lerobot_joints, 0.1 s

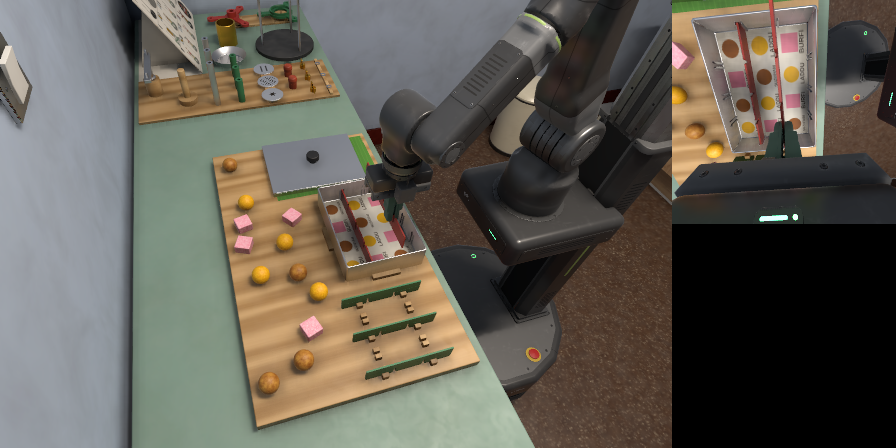R joints -16 25 106 0 50 106, 440 44 122, -1 0 -100, -100 0 1, 2. Torso joints 427. Base. Camera 721 536 749, -21 -61 -77, -96 28 3
{"j1.pos": -16.3, "j2.pos": 25.1, "j3.pos": 105.6, "j4.pos": 0.2, "j5.pos": 49.5, "j6.pos": 106.2, "grip.pos": 2, "t1.pos": 427.3, "forward.pos": 0.0, "left.pos": 0.0, "turn_left.pos": 0.0}

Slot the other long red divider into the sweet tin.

{"j1.pos": -16.8, "j2.pos": 25.9, "j3.pos": 106.4, "j4.pos": -1.3, "j5.pos": 48.0, "j6.pos": 107.7, "grip.pos": 3, "t1.pos": 427.2, "forward.pos": -0.1, "left.pos": 0.0, "turn_left.pos": 0.0}
